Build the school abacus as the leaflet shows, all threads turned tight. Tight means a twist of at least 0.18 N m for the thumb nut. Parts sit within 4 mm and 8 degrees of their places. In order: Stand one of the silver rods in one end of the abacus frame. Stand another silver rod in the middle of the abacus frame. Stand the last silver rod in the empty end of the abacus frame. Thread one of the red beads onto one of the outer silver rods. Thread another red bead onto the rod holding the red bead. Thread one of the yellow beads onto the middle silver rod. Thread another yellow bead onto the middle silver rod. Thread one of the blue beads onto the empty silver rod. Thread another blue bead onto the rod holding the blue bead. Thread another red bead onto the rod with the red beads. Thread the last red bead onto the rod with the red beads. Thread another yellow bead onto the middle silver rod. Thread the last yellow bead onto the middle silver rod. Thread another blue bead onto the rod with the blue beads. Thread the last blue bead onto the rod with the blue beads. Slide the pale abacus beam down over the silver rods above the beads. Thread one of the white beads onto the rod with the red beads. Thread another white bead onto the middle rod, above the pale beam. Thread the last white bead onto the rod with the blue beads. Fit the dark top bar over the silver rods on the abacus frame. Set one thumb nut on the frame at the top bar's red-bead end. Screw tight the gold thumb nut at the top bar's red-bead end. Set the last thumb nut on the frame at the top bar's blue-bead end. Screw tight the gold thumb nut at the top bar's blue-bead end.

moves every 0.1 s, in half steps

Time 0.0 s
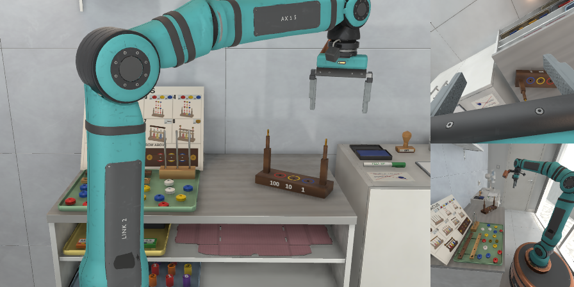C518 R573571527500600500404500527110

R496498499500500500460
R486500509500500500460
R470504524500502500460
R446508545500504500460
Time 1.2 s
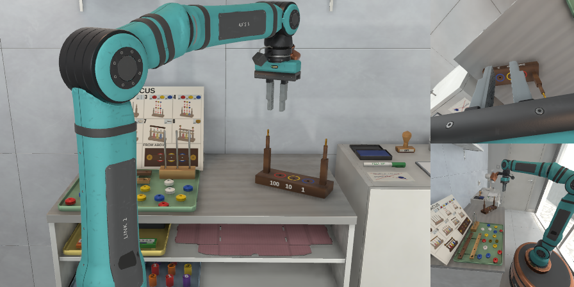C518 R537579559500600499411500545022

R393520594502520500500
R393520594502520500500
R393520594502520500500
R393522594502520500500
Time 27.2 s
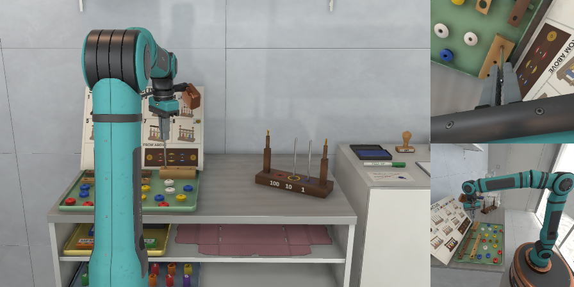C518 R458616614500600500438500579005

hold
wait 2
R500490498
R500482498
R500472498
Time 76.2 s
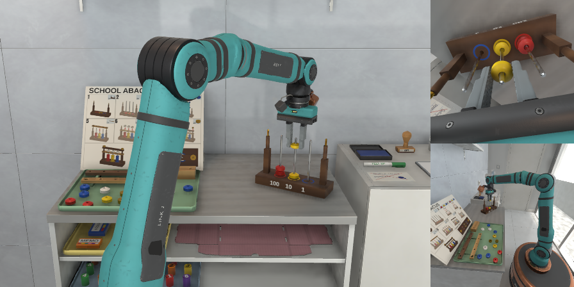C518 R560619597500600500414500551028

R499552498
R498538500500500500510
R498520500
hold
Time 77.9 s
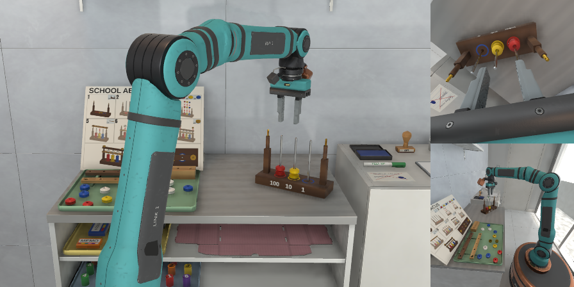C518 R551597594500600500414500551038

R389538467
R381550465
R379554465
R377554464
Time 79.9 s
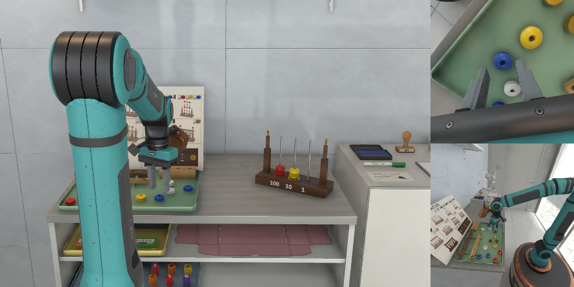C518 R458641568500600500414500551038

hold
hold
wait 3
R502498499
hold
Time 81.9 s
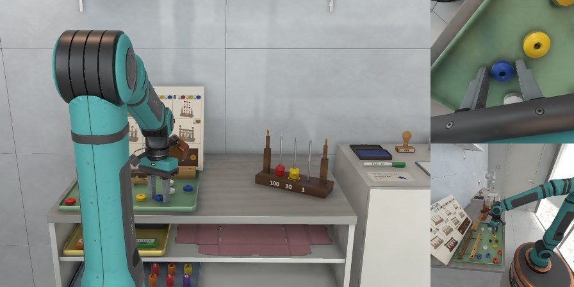C518 R458648567500600500414500551038

hold
hold
hold
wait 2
R502478500
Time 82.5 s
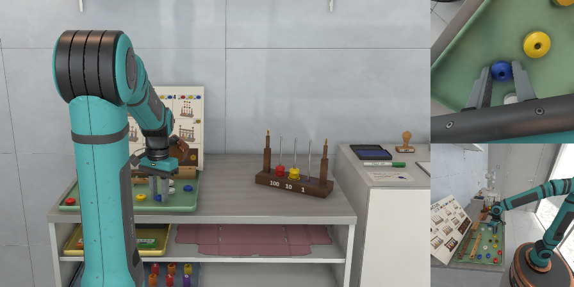C518 R458648567500600499414500551028

R510454500
R535428507
R563414511
R590412518
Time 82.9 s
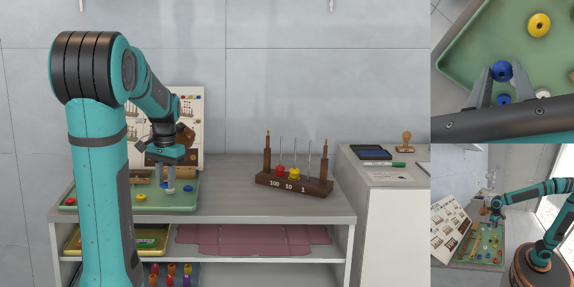C518 R465637569499600500414500551028

R606416520
R616424522500500498500
R622430523
R626438524
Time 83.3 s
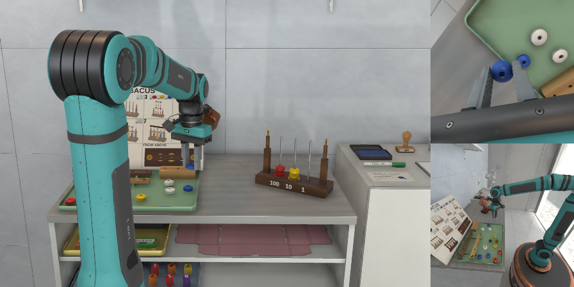C518 R484624573499600500414500551028

R628442523
R630446523
R632450524
R632452526
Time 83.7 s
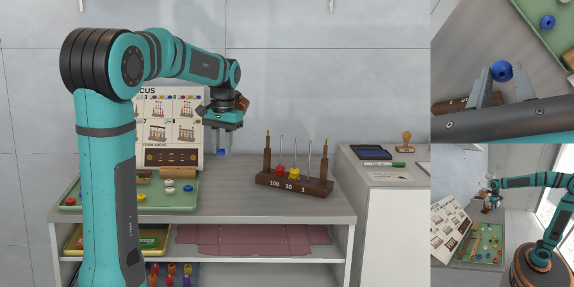C518 R507615577499600500414500551028

R632456526
R632456526
R634458526
R634460526
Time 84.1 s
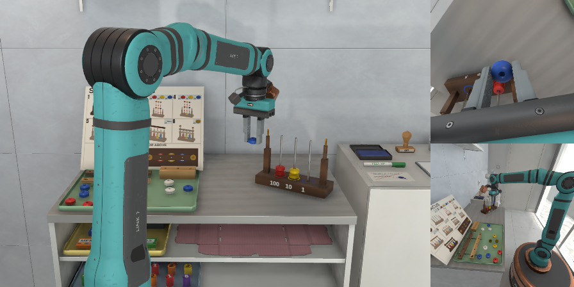C518 R529608582500600500414500551028

R634462526
R634464524
R632466524
R630468525
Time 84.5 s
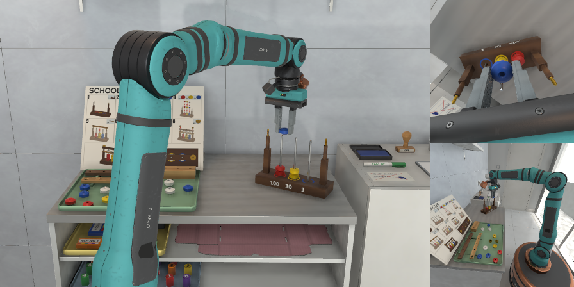C518 R552602587500600500414500551028

R624472524
R601482518
R573492513
R537496507
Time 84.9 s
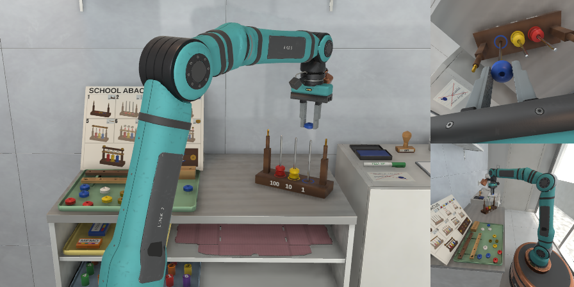C518 R569599590500600500414500551028

hold
R502496499
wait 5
R496496499
R494496499
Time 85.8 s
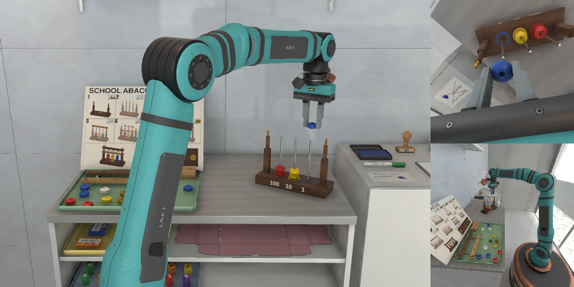C518 R570599590500600500414500551028

hold
hold
hold
R498516500
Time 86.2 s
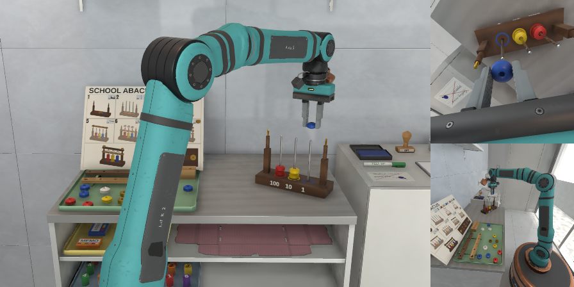C518 R570599590500600500414500551028

R498534501
R498546501
R498546500
R498542500
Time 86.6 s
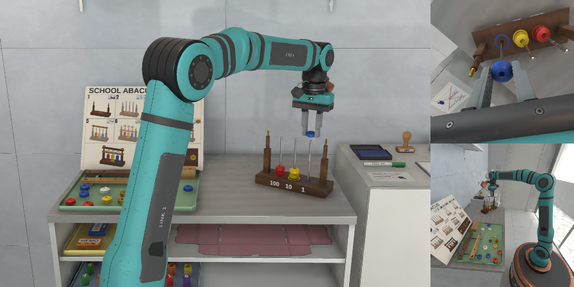C518 R570607591500600500414500551028

R499538498
R498546500
R499554498
R498562500
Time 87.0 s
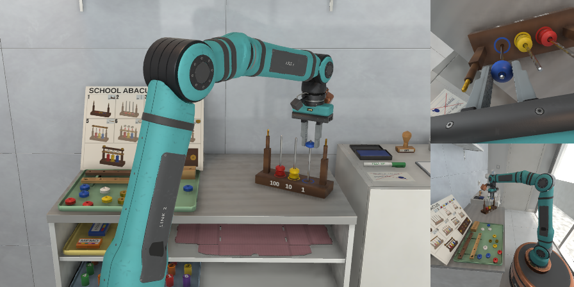C518 R570616591500600500414500551028

R497562497
R497552497
R496536499500500500510
R498520500
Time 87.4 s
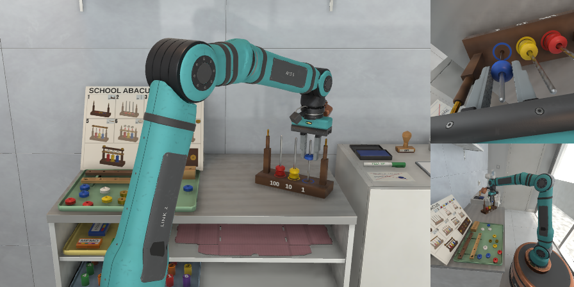C518 R570625591500600500414500551037

hold
hold
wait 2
R499474498
R499448498
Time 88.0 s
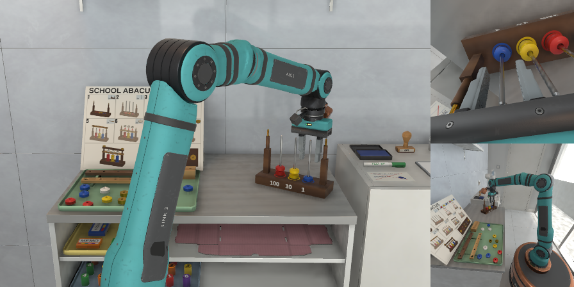C518 R570625591500600500414500551038

R497412497
R497392497500502500500
R495392497500504500500
R487410493500508500500
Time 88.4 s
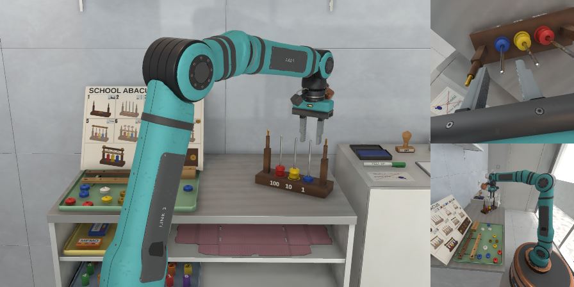C518 R570609591500600500414500552038

R468446488500510500500
R444474486500514500500
R413496487500518500500
R387508489500524500500
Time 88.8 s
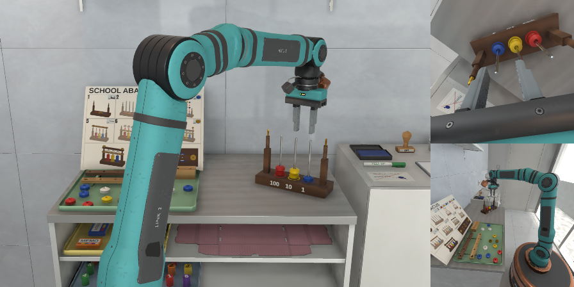C518 R562603589500600500419500558038

R370514491500526500500
R364516494500528500500
R361518495500528500500
R361522495500528500500
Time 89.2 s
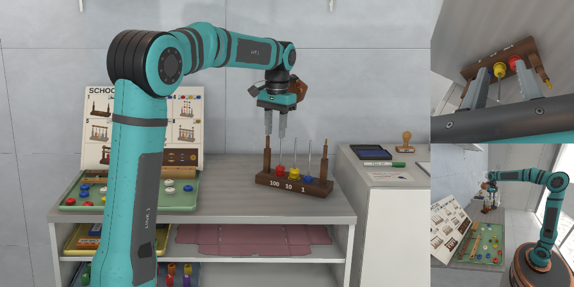C518 R540606588500600500429500571038

R364528494500528500500
R364530494502528500500
R366536494502528500500
R368540495502528500500
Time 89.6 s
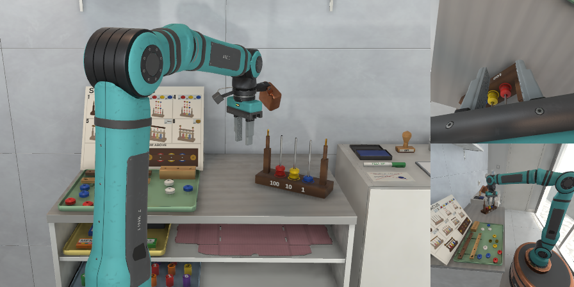C518 R517611587501600500442500582038

R370548493500528502500
R374554492500528502500
R379564491500528502500
R386572493500526500500
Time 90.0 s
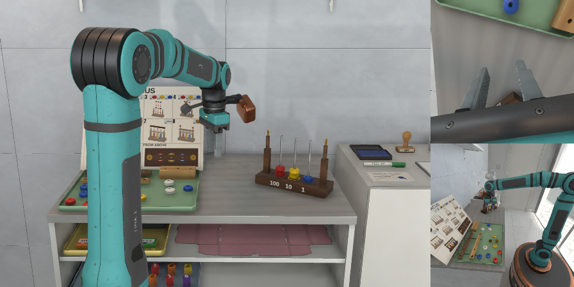C518 R495620586500600500457500590038

R399584494500524500500
R413590495500520500500
R439584496501514502500
R466568496501508502500
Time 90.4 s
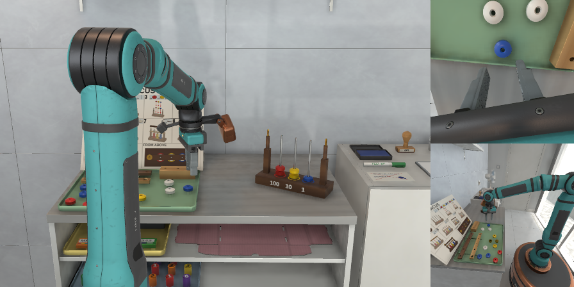C518 R480636585501600500468501595038

R486542497
hold
hold
R500498498500500500500
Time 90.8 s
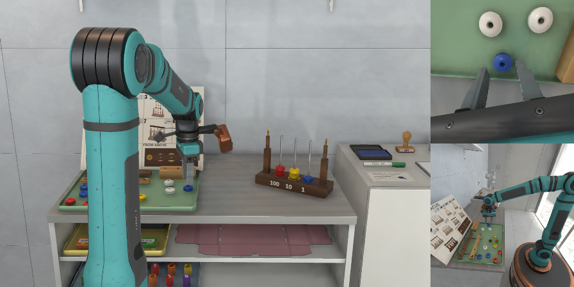C518 R478641585500600500470500595038

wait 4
R502498499
hold
hold
hold
R498508500
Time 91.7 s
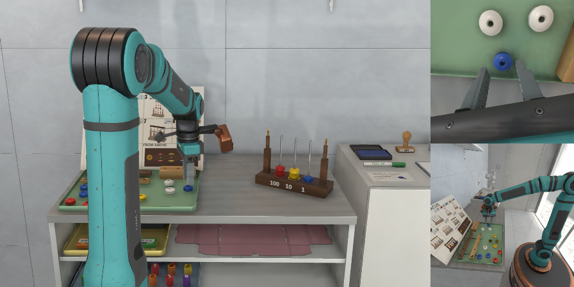C518 R478641585500600500470500595038

R496520499
R496528499
R499530498
R499524498
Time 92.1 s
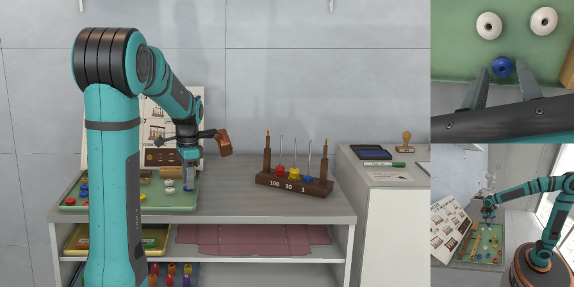C518 R478645585500600500470500595038

R500518498
R500510500
hold
hold
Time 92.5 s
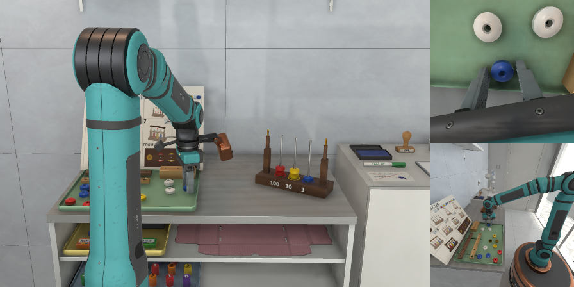C518 R478648585500600500470500595038

R499498498500500500462
hold
hold
hold
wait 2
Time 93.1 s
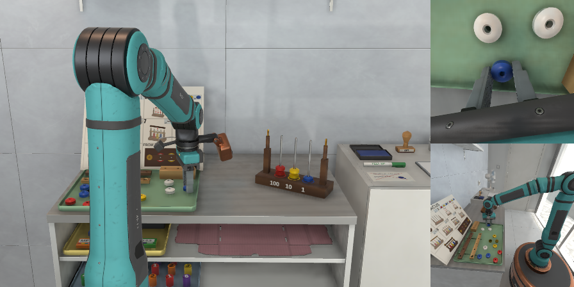C518 R478648585500600500470500595028

R500476498
R500450498500498500500
R504412499500492500500
R513386499500486500500
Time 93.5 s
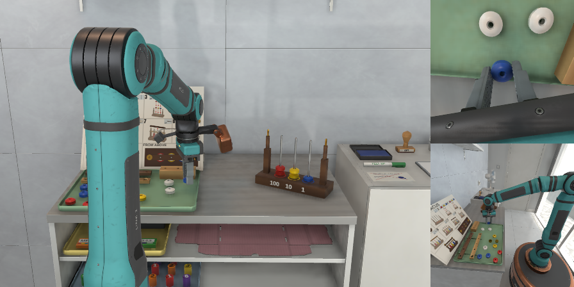C518 R478639585500600500467500595028

R533380500500480500500
R559388502500476500500
R587404505500472500500
R608420505500472500500
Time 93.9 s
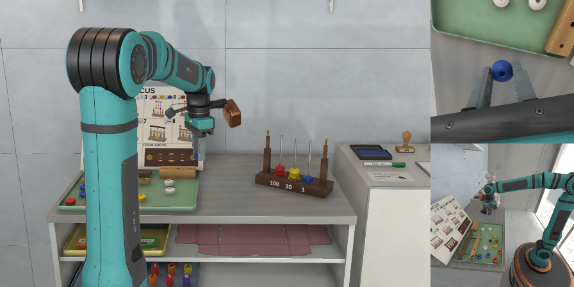C518 R489621586500600500454500589028

R622434505500470500500
R631444505500472498500
R632450505500470498500
R634456506500472498500
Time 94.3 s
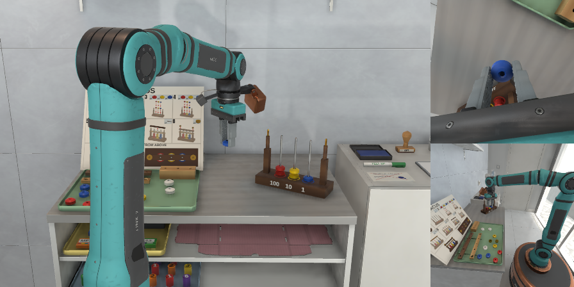C518 R511611587500600500439500579028

R634458506500472498500
R634460506500472500500
R636460506500470498500
R636464506500470498500
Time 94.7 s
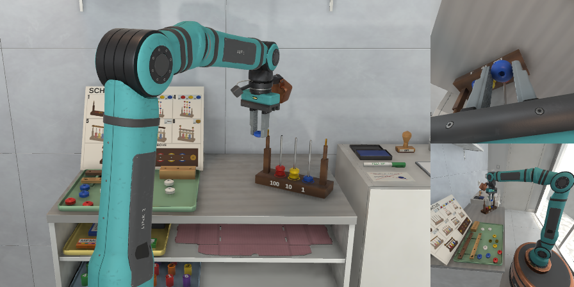C518 R534605589500600500426500568028

R637466504500472498500
R637468504500472500500
R634472506500474500500
R626478506500478498500
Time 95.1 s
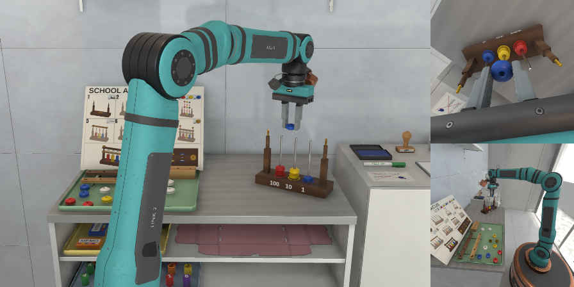C518 R558600590499600500416499555028

R604488504499486498500
R576496502
R541500500
R516498500
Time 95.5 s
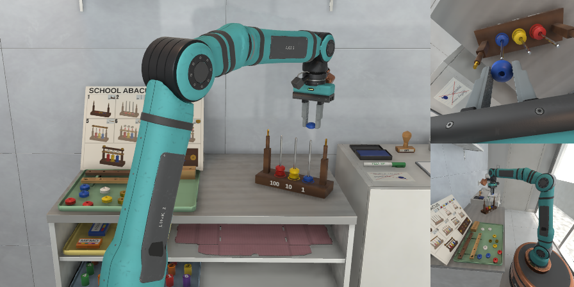C518 R570599591500600500414500551028

hold
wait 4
R496498499
R494498499
hold
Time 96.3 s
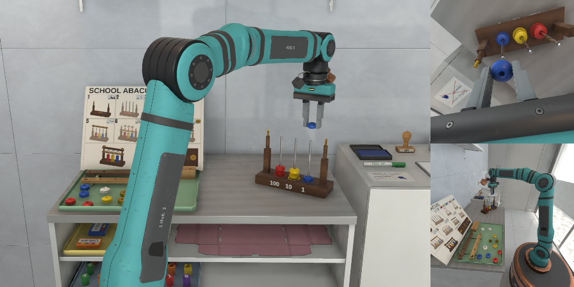C518 R570599591500600500414500551028

hold
hold
R498514500
R498532500
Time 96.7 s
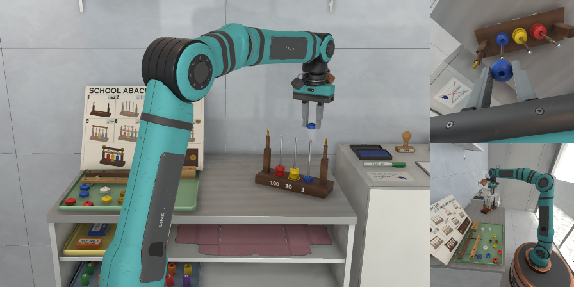C518 R570601591500600500414500551028

R498546500
R498546500
R496542499
R496538499
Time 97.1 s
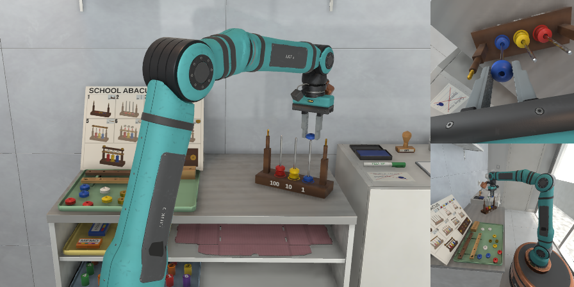C518 R570609591500600500414500551028

R496546499
R499554498
R499562498
R499562498
